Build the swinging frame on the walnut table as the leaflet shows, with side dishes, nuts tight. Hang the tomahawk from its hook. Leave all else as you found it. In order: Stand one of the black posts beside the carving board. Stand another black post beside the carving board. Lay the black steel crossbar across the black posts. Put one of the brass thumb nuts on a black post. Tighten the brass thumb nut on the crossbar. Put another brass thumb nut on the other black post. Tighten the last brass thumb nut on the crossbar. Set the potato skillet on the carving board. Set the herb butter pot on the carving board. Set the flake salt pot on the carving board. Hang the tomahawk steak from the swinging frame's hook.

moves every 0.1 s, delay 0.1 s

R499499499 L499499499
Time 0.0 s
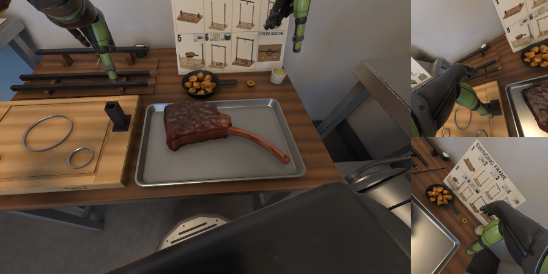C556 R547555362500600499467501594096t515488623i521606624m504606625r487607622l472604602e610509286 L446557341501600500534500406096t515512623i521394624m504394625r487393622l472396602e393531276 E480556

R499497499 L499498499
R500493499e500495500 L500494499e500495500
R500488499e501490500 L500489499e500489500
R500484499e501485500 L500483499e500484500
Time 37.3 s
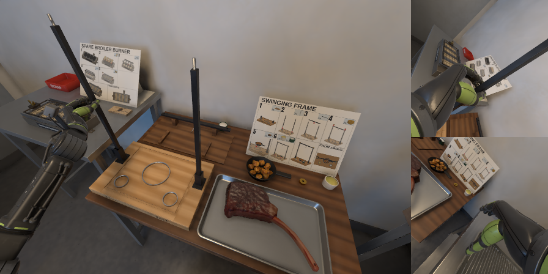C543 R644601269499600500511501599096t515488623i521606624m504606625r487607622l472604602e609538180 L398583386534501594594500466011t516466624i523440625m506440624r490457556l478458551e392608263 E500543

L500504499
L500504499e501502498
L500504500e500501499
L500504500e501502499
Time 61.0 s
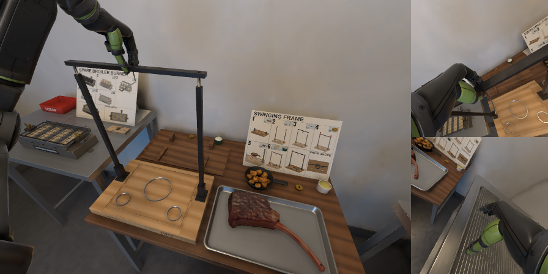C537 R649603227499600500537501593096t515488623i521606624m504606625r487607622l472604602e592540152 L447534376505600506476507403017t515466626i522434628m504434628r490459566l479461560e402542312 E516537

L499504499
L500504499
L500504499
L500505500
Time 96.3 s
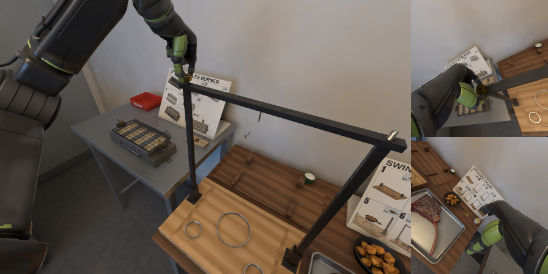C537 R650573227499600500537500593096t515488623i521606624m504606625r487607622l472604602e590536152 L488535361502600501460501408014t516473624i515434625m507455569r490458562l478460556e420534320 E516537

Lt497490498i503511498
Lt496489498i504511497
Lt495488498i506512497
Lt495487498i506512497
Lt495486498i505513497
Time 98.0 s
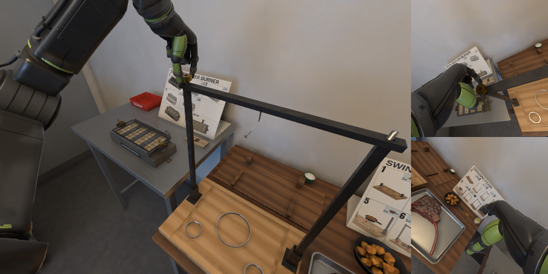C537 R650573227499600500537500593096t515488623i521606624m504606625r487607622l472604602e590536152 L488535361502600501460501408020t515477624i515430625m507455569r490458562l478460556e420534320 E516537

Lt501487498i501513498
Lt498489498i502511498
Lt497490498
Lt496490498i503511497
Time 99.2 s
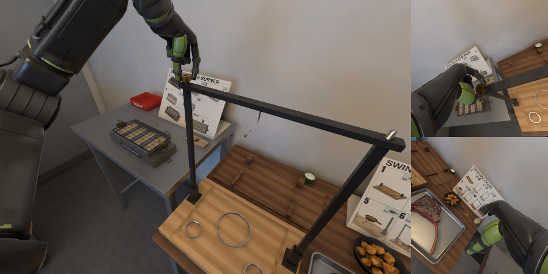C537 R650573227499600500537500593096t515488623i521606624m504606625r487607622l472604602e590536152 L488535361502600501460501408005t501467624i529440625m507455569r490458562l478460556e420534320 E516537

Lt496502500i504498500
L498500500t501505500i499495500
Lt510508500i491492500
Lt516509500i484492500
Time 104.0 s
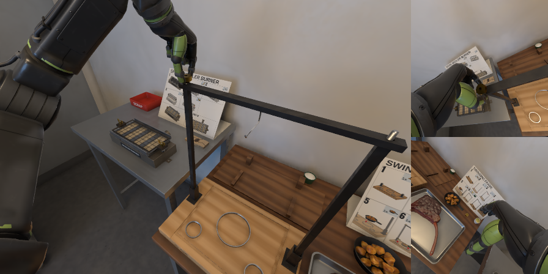C537 R650573227499600500537500593096t515488623i521606624m504606625r487607622l472604602e590536152 L487535361502600501460501408014t517473624i515434625m507455569r490458562l478460556e420534320 E516537

Lt497490498
Lt496490498i503511497
Lt496489498i504511497
Lt495488498i505512497
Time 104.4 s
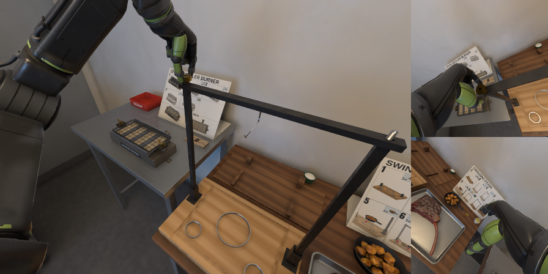C537 R650573227499600500537500593096t515488623i521606624m504606625r487607622l472604602e590536152 L487535361502600501460501408014t513473624i518434625m507455569r490458562l478460556e420534320 E516537

Lt495487498i505512497
Lt496486498i505513497
Lt498485498i503514497
Lt500485498i501514497
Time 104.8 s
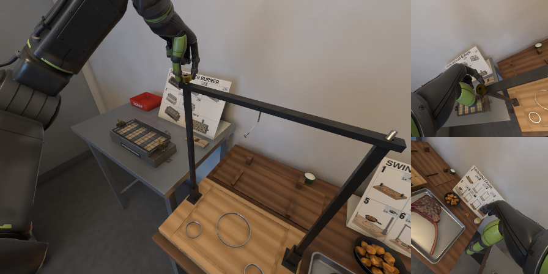C537 R650573227499600500537500593096t515488623i521606624m504606625r487607622l472604602e590536152 L487535361502600501460501408008t504469624i527438625m507455569r490458562l478460556e420534320 E516537

Lt496497500i503503500
Lt496501500i504500500
Lt496502500i504498499
Lt500504500i500495500
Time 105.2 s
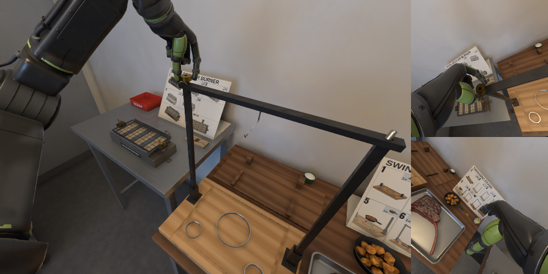C537 R650573227499600500537500593096t515488623i521606624m504606625r487607622l472604602e590536152 L488535361502600501460501408006t498468624i533440625m507455569r490458562l478460556e420534320 E516537

Lt507508500i492492500
Lt515509500i485491500
Lt517507500i484494500
Lt512501500i490500500
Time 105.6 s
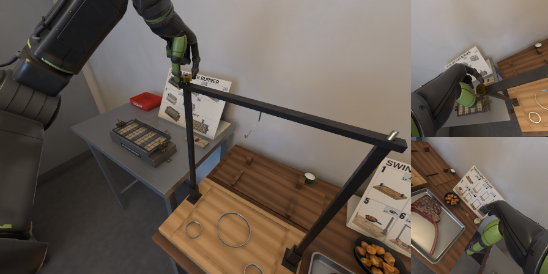C537 R650573227499600500537500593096t515488623i521606624m504606625r487607622l472604602e590536152 L487535361502600501460501408021t514477624i517429625m507455569r490458562l478460556e420534320 E516537

Lt505494499i496507499
Lt502488498i501512498
Lt501488498i502512498
Lt498490498
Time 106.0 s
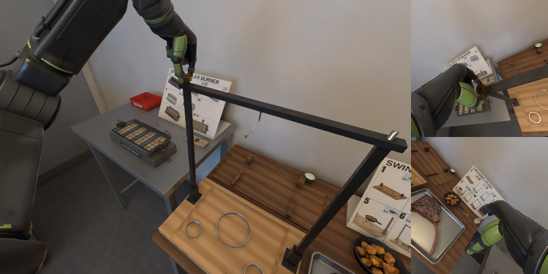C537 R650573227499600500537500593096t515488623i521606624m504606625r487607622l472604602e590536152 L487535361502600501460501408014t517473624i516434625m507455569r490458562l478460556e420534320 E516537

Lt497490498i502511497
Lt495489498i503511497
L499500500t495488498i505512497
Lt495487498i506512497
Lt495486498i505513497
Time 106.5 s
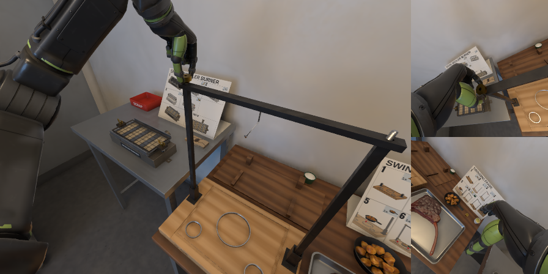C537 R650573227499600500537500593096t515488623i521606624m504606625r487607622l472604602e590536152 L488535361502600501460501408013t511473624i520435625m507455569r490458562l478460556e420534320 E516537

Lt497485498i503514497
Lt499485498i501514496
hold
Lt496499500i503501500
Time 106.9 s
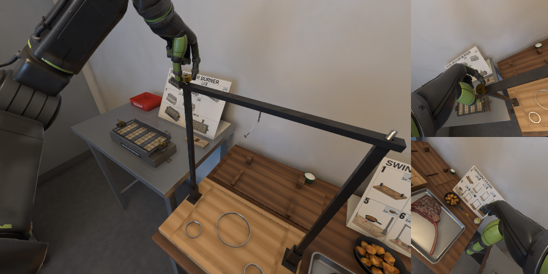C537 R650573227499600500537500593096t515488623i521606624m504606625r487607622l472604602e590536152 L488535361502600501460501408005t501467624i529440625m507455569r490458562l478460556e420534320 E516537

Lt495502500i504498500
Lt498504500i503497500
L498500500t504507500i496493500
Lt512509500i488491500
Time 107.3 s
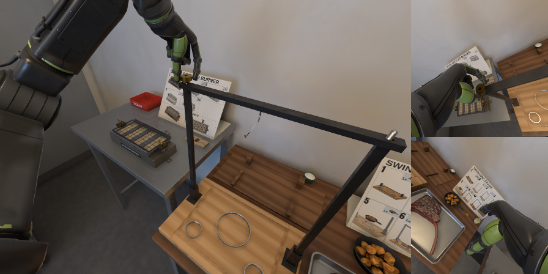C537 R650573227499600500537500593096t515488623i521606624m504606625r487607622l472604602e590536152 L488535361502600501460501408008t497469624i533438625m507455569r490458562l478460556e420534320 E516537

Lt517508500i483493500
Lt514503500i487498500
Lt508497499i494504499
Lt503490498i499510498
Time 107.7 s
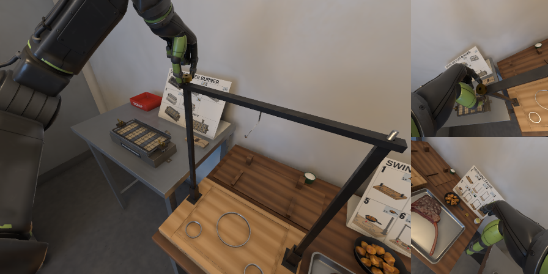C537 R650573227499600500537500593096t515488623i521606624m504606625r487607622l472604602e590536152 L488535361502600501460501408020t515477624i515430625m507455569r490458562l478460556e420534320 E516537

Lt501487498i501513498
Lt498490498
Li502511497
Lt497490498i504511497
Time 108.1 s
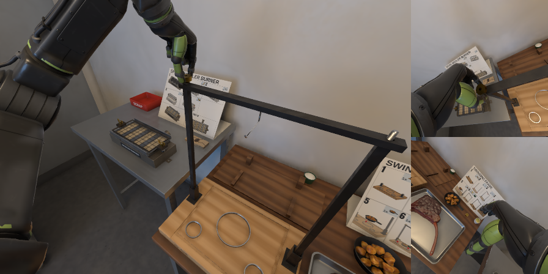C537 R650573227499600500537500593096t515488623i521606624m504606625r487607622l472604602e590536152 L487535361502600501460501408014t515473624i515434625m507455569r490458562l478460556e420534320 E516537

Lt495489498i505511497
Lt495487498i506512497
Lt495486498i505513497
Lt496486498i504514497
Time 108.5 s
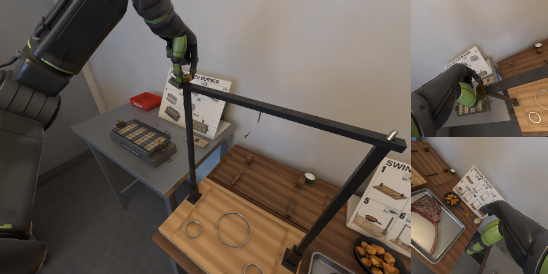C537 R650573227499600500537500593096t515488623i521606624m504606625r487607622l472604602e590536152 L487535361502600501460501408012t508472624i523435625m507455569r490458562l478460556e420534320 E516537

Lt498485498i502514497
Li500513497
Lt496497500i503502499
Lt495501500i504499499
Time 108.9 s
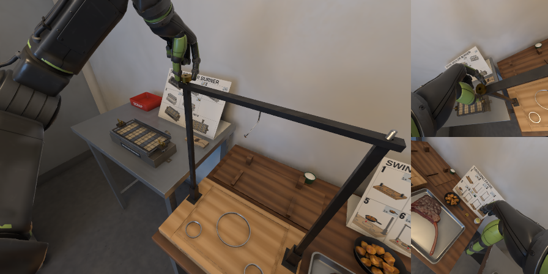C537 R650573227499600500537500593096t515488623i521606624m504606625r487607622l472604602e590536152 L488535361502600501460501408005t500467624i530440625m507455569r490458562l478460556e420534320 E516537

Lt496502500i504498500
Lt501505500i499495500
Lt510508500i492492500
Lt517509500i485492500
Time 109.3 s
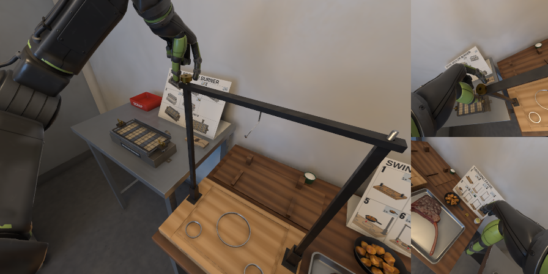C537 R650573227499600500537500593096t515488623i521606624m504606625r487607622l472604602e590536152 L488535361502600501460501408012t500472624i529435625m507455569r490458562l478460556e420534320 E516537

Lt517506500i485495500
Lt511500500i491501500
Lt504493499i497508499
Lt501488498i501512498
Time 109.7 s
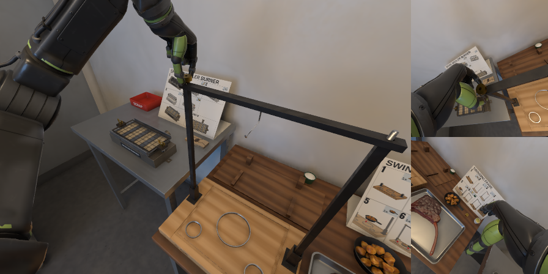C537 R650573227499600500537500593096t515488623i521606624m504606625r487607622l472604602e590536152 L488535361502600501460501408017t517475624i515432625m507455569r490458562l478460556e420534320 E516537

Lt498489498i501512498
Lt497490498
Lt497490498i503511497
Lt496489498i504511497
Lt495488498i506512497
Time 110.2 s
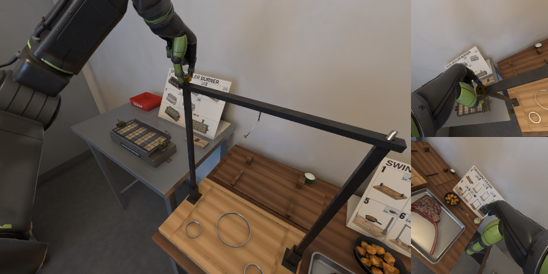C537 R650573227499600500537500593096t515488623i521606624m504606625r487607622l472604602e590536152 L487535361502600501460501408014t514474624i517435625m507455569r490458562l478460556e420534320 E516537

Lt495486498i506512497
Lt496485498i505513497
Lt497485498i502513497
Lt499486498i500513497
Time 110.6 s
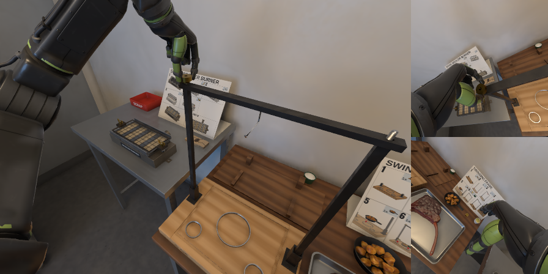C537 R650573227499600500537500593096t515488623i521606624m504606625r487607622l472604602e590536152 L487535361502600501460501408009t505470625i526437625m507455569r490458562l478460556e420534320 E516537

Lt496497500i503504500
Lt496500500i504501500
Lt495502500i504498500
Lt499503499i501496499
